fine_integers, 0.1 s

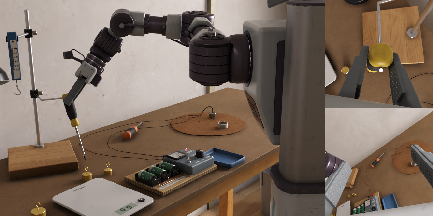R 472 -63 456, 67 66 -34, 56 -75 -35, 104. L 404 604 191, -24 57 -78, 96 3 -28, 32. Camera -985 356 573, 96 -3 -28, -4 -100 -2
47228,-6263,45627,-21175,-4279,-12596,10400,40405,60403,19065,-18159,-17084,-3036,3215

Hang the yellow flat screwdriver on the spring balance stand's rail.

47224,-6296,45624,-21183,-4284,-12594,10400,40129,60380,19161,-18401,-15813,-1429,0
